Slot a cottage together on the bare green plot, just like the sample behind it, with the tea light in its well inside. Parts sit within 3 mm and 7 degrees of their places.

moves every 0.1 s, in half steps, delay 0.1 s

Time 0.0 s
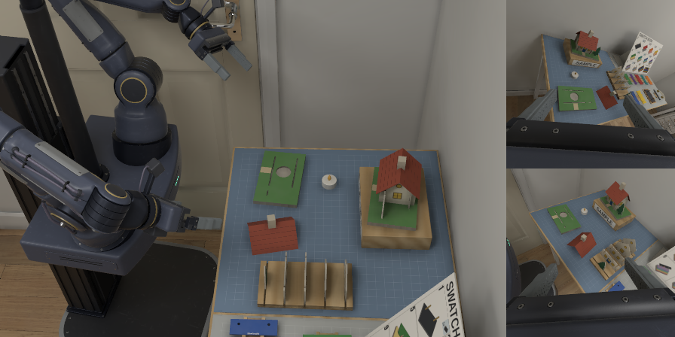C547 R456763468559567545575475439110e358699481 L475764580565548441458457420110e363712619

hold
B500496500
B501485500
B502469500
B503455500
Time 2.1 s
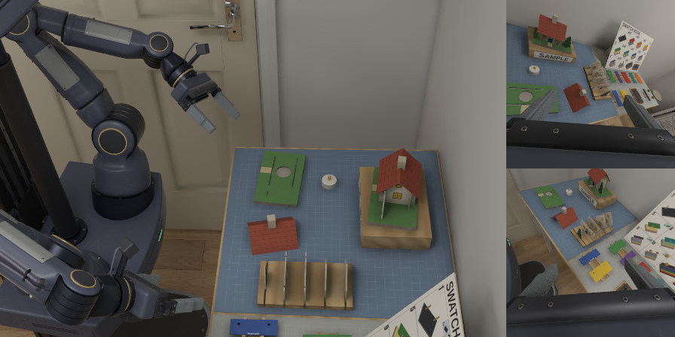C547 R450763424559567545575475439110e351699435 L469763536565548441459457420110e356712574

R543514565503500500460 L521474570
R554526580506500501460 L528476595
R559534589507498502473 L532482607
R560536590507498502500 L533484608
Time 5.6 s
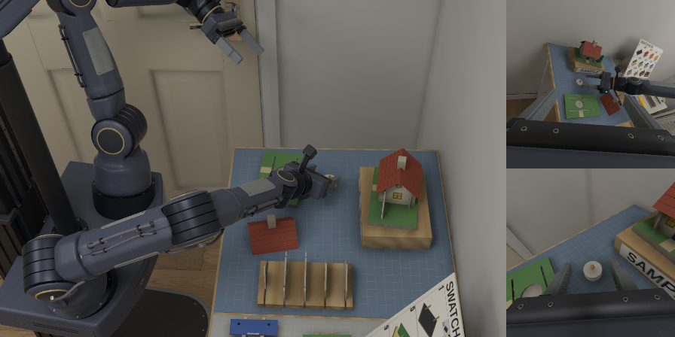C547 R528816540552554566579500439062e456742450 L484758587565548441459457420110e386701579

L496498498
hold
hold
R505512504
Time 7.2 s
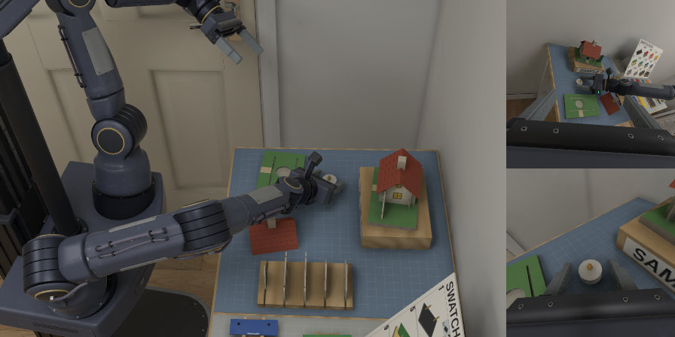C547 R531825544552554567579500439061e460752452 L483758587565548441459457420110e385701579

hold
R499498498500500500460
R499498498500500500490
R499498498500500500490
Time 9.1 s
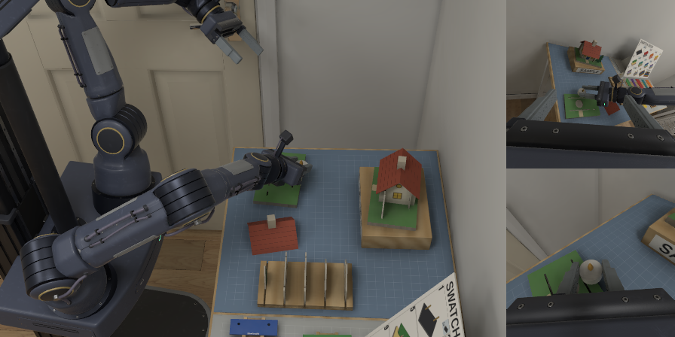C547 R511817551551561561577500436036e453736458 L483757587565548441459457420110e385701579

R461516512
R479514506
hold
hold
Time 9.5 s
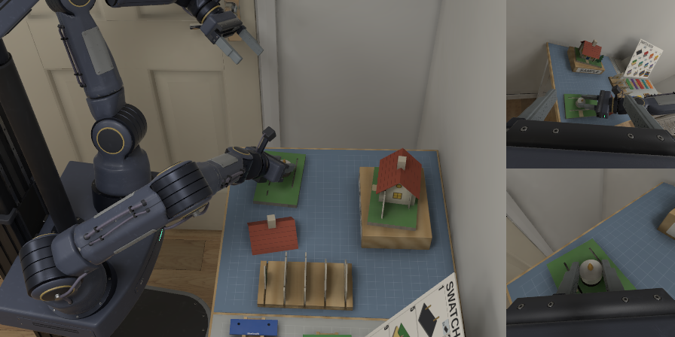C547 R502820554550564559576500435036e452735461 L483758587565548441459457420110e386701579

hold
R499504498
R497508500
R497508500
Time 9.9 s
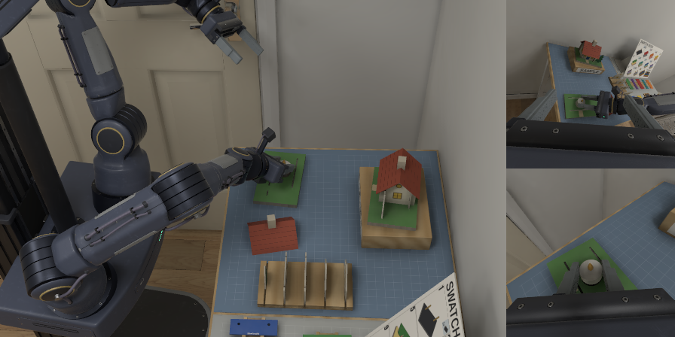C547 R502821554550564559576500435036e453736460 L483758587565548441459457420110e385701579

R499506498
R499504498
R499504498503500498500
R496506498511500491500
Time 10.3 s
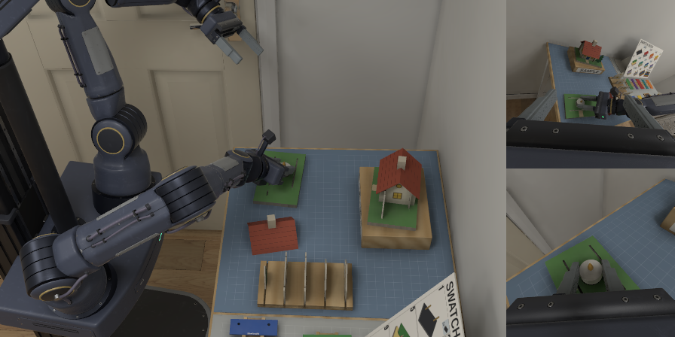C547 R502822554550563559576500435036e453738460 L483758587565548441459457420110e385701579

R498506497517500487500
R499500498514500489500
R499500498506500495500
L497498500
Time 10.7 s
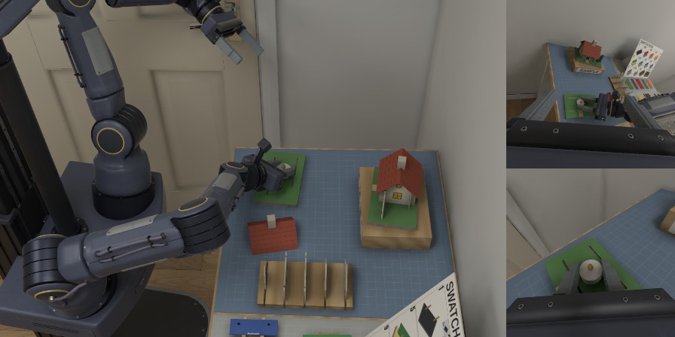C547 R502823554555554564576500435036e460750451 L483758587565548441459457420110e385701579

hold
R497500500500500500518
hold
hold
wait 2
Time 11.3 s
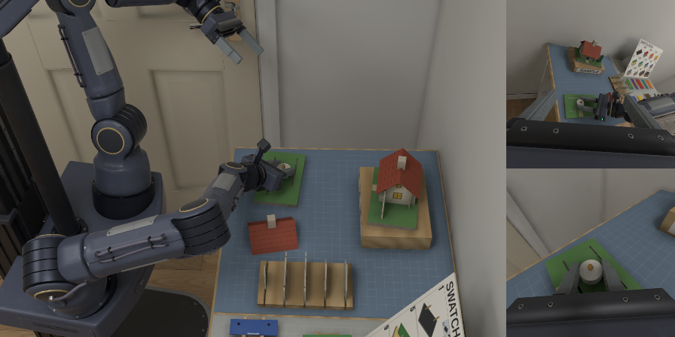C547 R502824554555554564576500435050e460751451 L483758587565548441459457420110e386701579

hold
hold
hold
R495476494
R493454485500498500468
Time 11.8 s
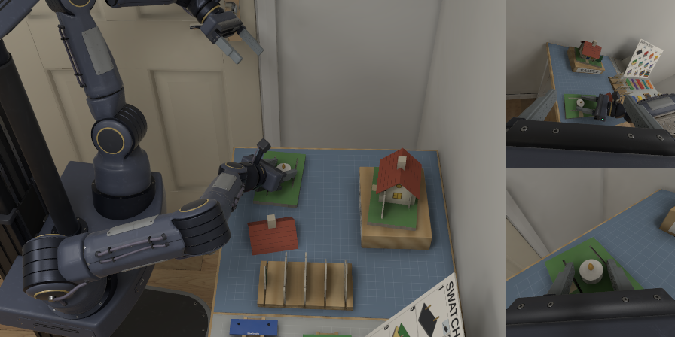C547 R502824554555554564576500435054e460751451 L483758587565548441459457420110e386701579

R504440469500496500500
R518442448500492500500
R528452422498484501500
R530468401498478501500
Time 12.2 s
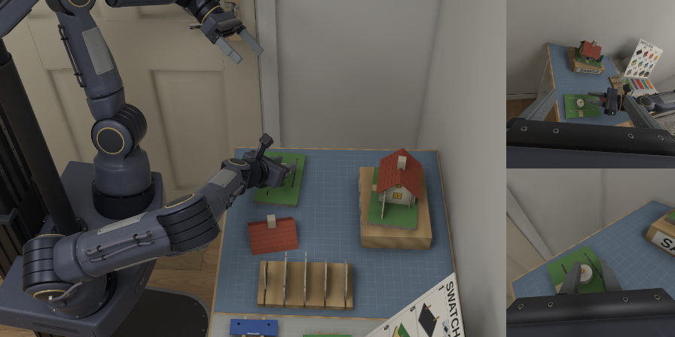C547 R505811543550555567580500440022e454737441 L483758587565548441459457420110e386701579

R522480394498476501500
R517488388497476500500
R508490390497476500500
R504492388498476501500
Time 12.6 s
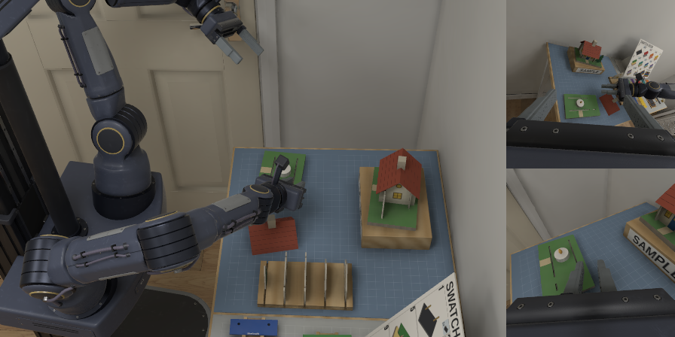C547 R509808523540555573588499453022e448733429 L483757587565548441459457420110e386701579

R500492389498476501500
R496494384498476501500e469500438
R489496385498476501500
R485498385498476501500
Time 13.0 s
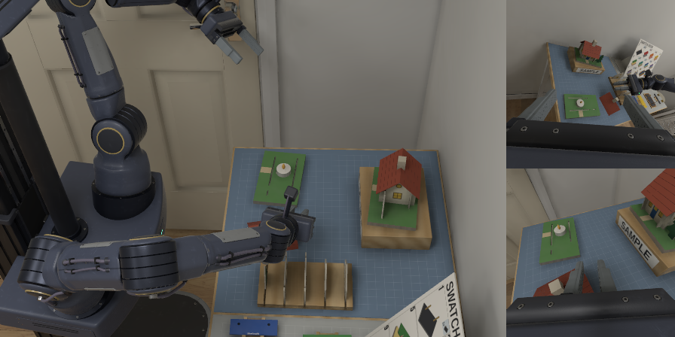C547 R509807500526556578595500468022e442731416 L483758587565548441459457420110e386701579

R477498386498476501500
R473500390498476501500
R470504396498478501500
R469506411498482501500
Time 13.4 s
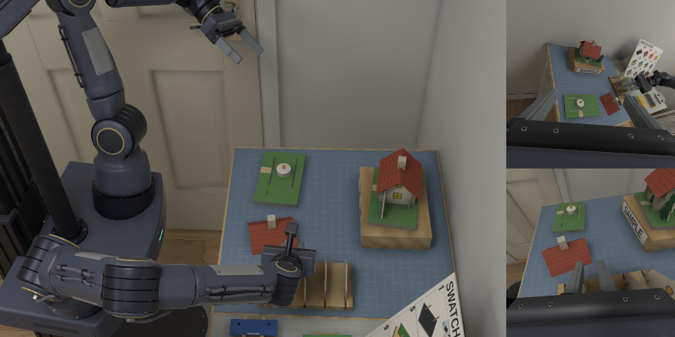C547 R503807474511558581599500487022e434732404 L483757587565548441459457420110e386701579

R471510434
R477514457500494500500
R485510481
hold
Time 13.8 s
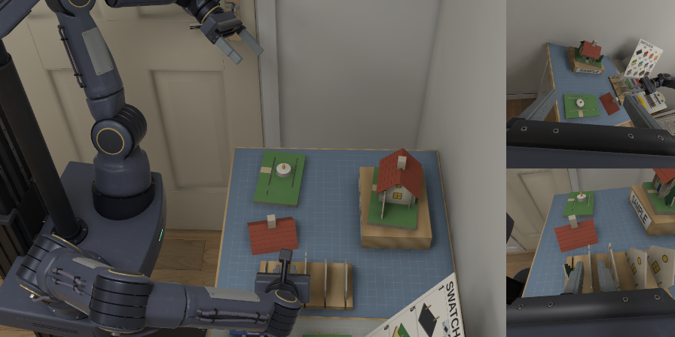C547 R499809464507558581600500492022e432732400 L483757587565548441459457420110e386701579

hold
hold
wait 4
R500510510
R500522520
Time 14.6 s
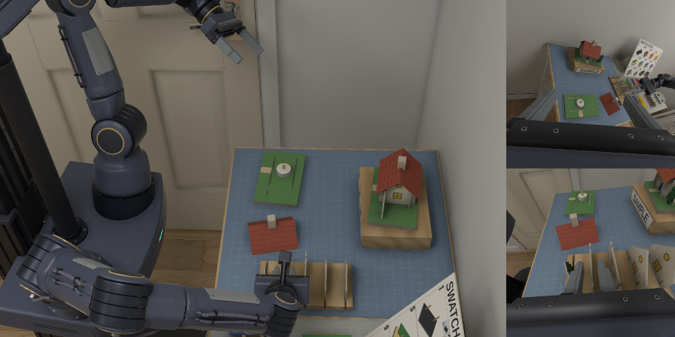C547 R499809464506558581600500492022e431733400 L483757587565548441459457420110e386701579

R500528523
R499526518
R498522514499500498500
R499514508
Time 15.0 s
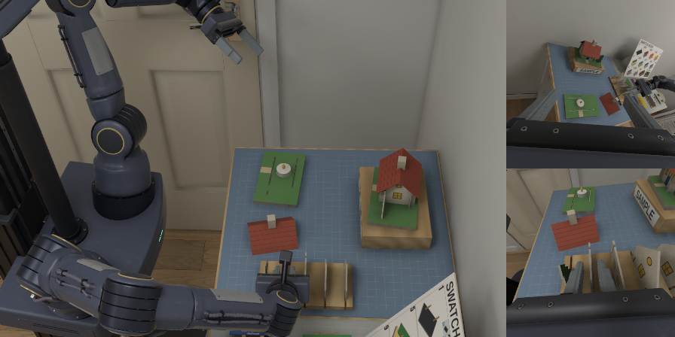C547 R499816469506558581600500492022e435736401 L483757587565548441459457420110e386701579

hold
hold
hold
R499498498500500500478
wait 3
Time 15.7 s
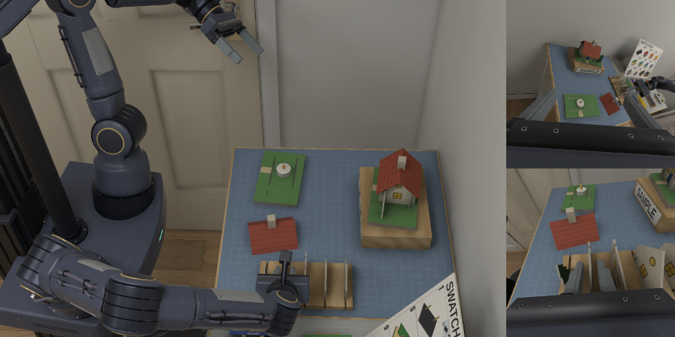C547 R499817469506558581600500492022e435736401 L483757587565548441459457420110e386701579

hold
hold
hold
hold
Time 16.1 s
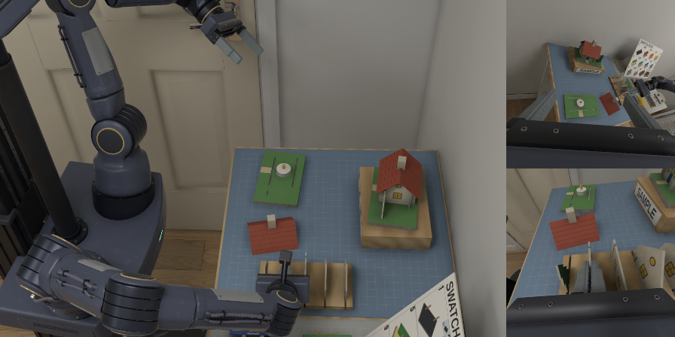C547 R499817469506558581600500492002e435736401 L483757587565548441459457420110e386701579

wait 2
R497478500
R500456503
R507442522500502500500
R517442545e504478525
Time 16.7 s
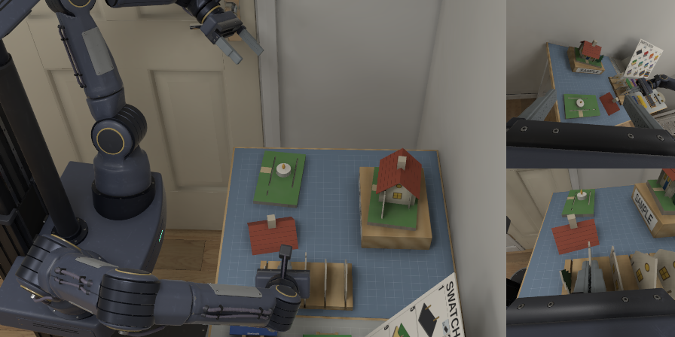C547 R500809471507558581600500491002e434732403 L483757587565548441459457420110e386701579

R524452573498502501500e517486535
R524468590500502503500e527492545
R518478602501504502500
R513482601501504502500
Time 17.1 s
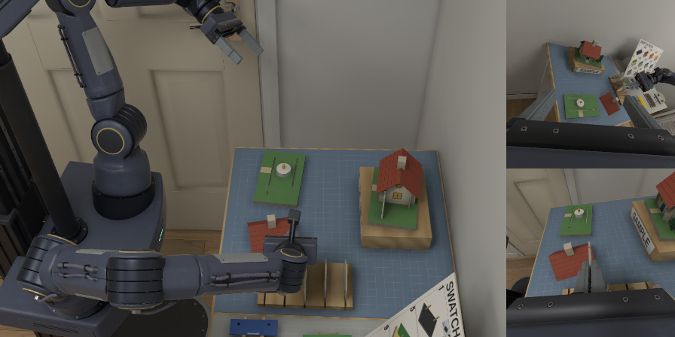C547 R505802486507559581600502490002e437730409 L483757587565548441459457420110e386701579

R507486604498504501500
R503488604498504501500
R498490605500504503500
R493494602501504502500
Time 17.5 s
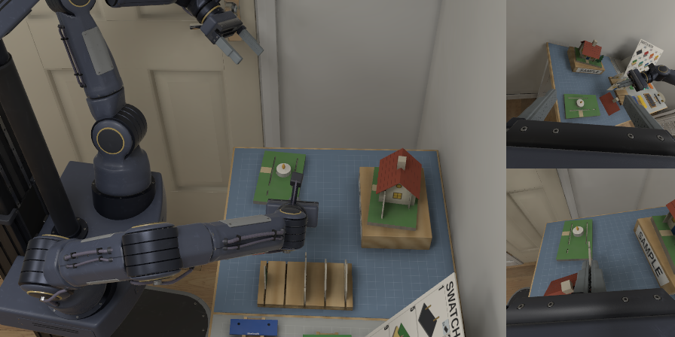C547 R506800511508559580599504487002e444728425 L483758587565548441459457420110e386701579

R488496603501504502500
R483498605500504503500
R480500604
R473504602498504501500
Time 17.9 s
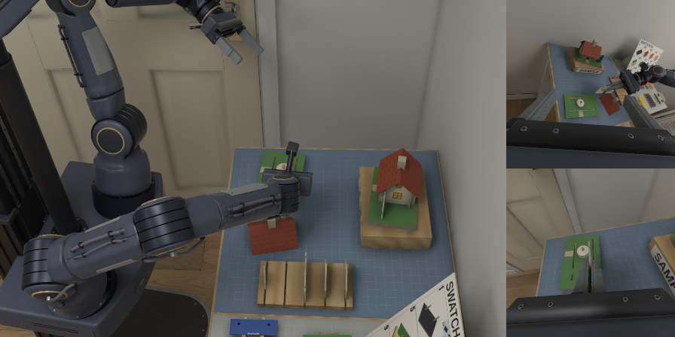C547 R504799530509560580599505485002e447728435 L483758587565548441459457420110e386701579

R468514599
R463524592501504502500
R466536577501504502500
R469548557
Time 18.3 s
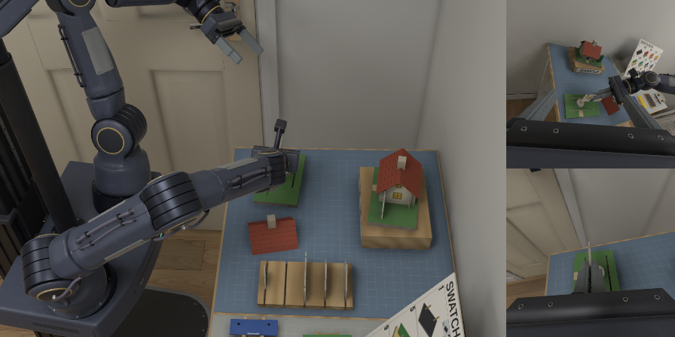C547 R498804550510560579598507483002e449729449 L483758587565548441459457420110e386701579

R479550532500502500500
R487542513
R496520501
R496506498
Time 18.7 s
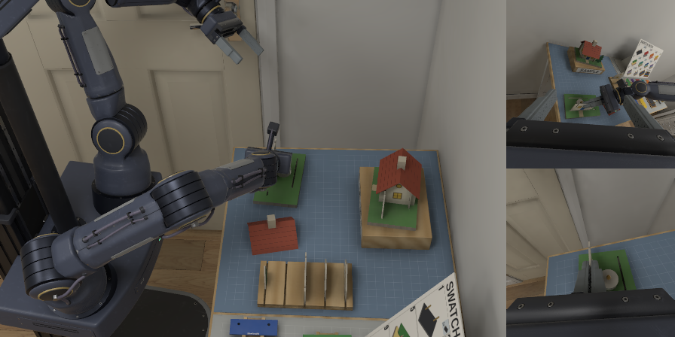C547 R494813557511560579598507482002e453735455 L483758587565548441459457420110e386701579

hold
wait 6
R498504497
R498508497
R499508498
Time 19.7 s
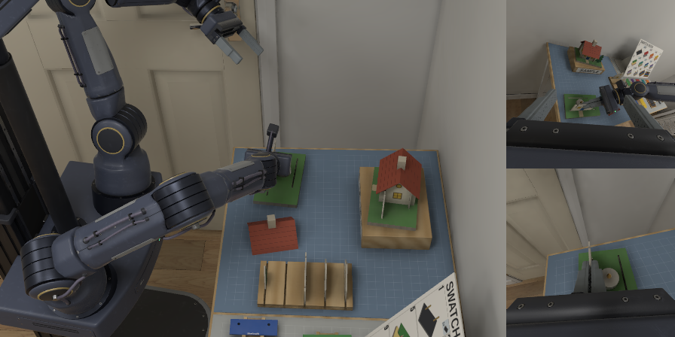C547 R494815556511560579598507482002e453736454 L483758587565548441459457420110e386701579

R499504498
R500500497
R503500498
hold
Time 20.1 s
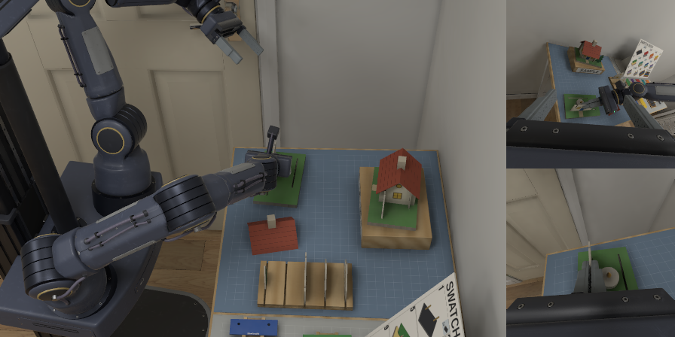C547 R494815556510560579598507482002e454737454 L483757587565548441459457420110e386701579

R502502499499500498500
R500500500501500494500
R497500500501500492500
R493502498503500490500
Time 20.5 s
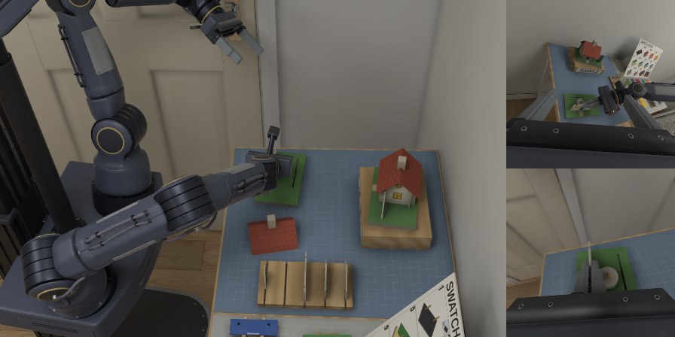C547 R495816556512560579598505482002e454737454 L483758587565548441459457420110e386701579

R492504499503500490500
R493504498
hold
hold
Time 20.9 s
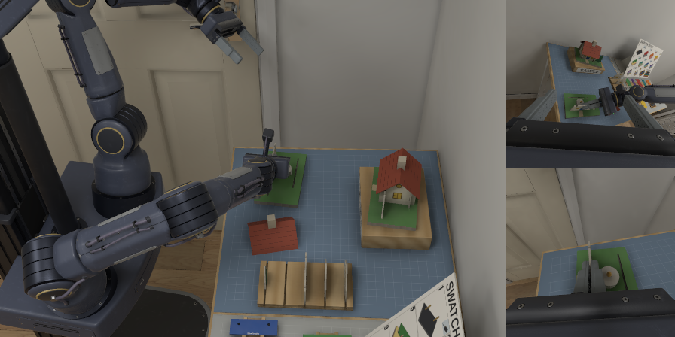C547 R494816556515558580598500482002e455739452 L483757587565548441459457420110e386701579

R497500500500500500510
R497500500500500500506
hold
hold
hold
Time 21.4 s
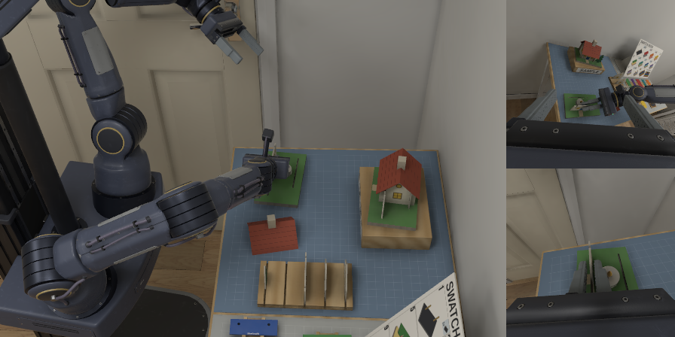C547 R494817556515558580598500482012e455739452 L483758587565548441459457420110e386701579

hold
hold
hold
hold
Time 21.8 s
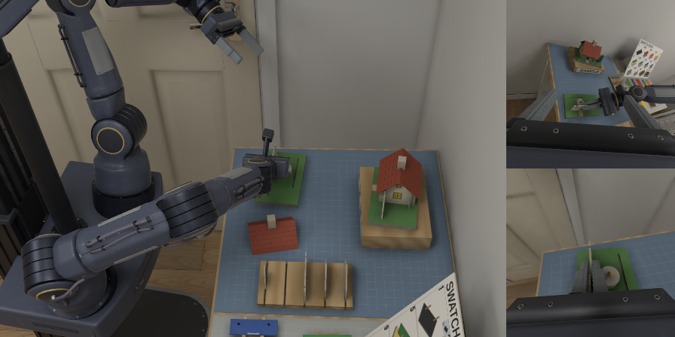C547 R494817556515558580598500482006e455739452 L483758587565548441459457420110e386701579

hold
R499498498500500500513
hold
hold
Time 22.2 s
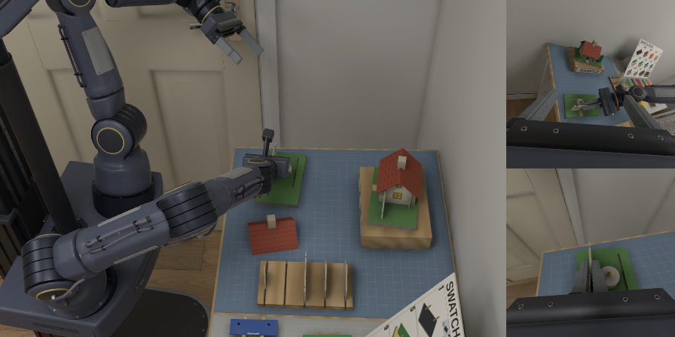C547 R494817556515558580598500482006e455739452 L483758587565548441459457420110e386701579

hold
hold
hold
R496482495
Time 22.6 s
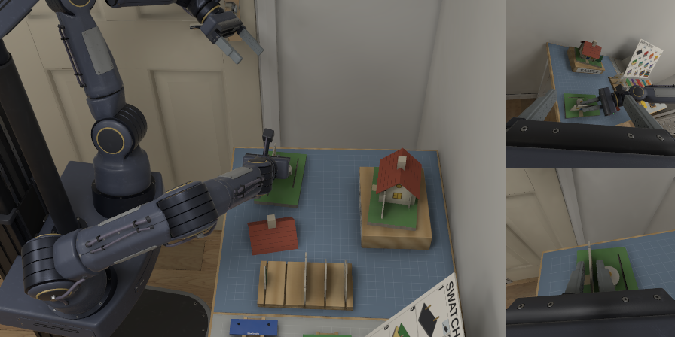C547 R494817556515558580598500482019e455739452 L483758587565548441459457420110e386701579

R494456489
R500446470500500500503
R507456441500498500500e482472451
R514474413
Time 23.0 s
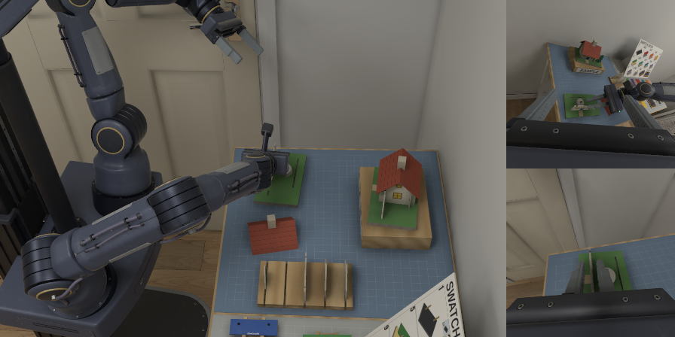C547 R494809552515558580598500482019e452733450 L483757587565548441459457420110e386701579

R516486397500496500500
R515492389
R517494388502496499500
R520496388502496499500
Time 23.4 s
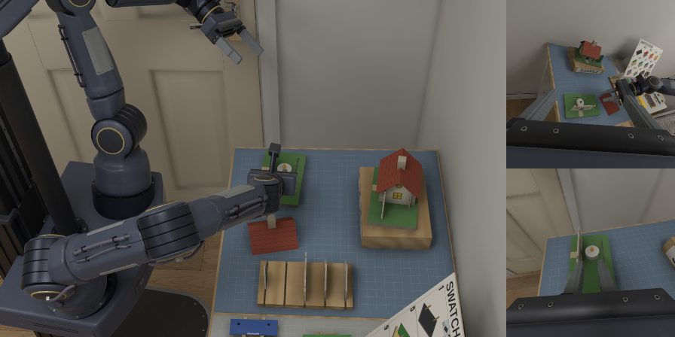C547 R498806528513558580599500484022e447731430 L483757587565548441459457420110e386701579

R520498388501496502500
R517498388501496502500
R517498388500494500500
R518498390e479514443
